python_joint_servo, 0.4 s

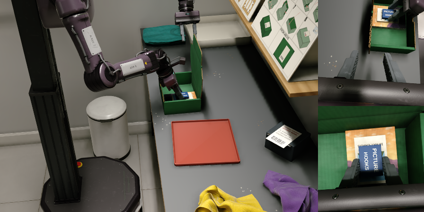R joints 16 26 -59 91 -8 -62 68, 468 -63 846, 46 1 -89, 3 -100 0, 39. L joints 58 45 -69 75 -66 16 24, 540 154 1001, 1 -63 -78, -100 -1 0, 44. Torso joints 890. Base. Camera 277 -1600 1870, 5 82 -57, 100 -9 -4
right.servo_j([0.285, 0.457, -1.030, 1.590, -0.140, -1.084, 1.193])
right.gripper.move(0.039)
left.servo_j([1.020, 0.791, -1.204, 1.304, -1.144, 0.272, 0.417])
left.gripper.move(0.044)
torso.move(0.890)
base.move(0.000, 0.000, 0.000)

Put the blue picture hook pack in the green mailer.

right.servo_j([0.285, 0.456, -1.030, 1.589, -0.141, -1.083, 1.193])
right.gripper.move(0.054)
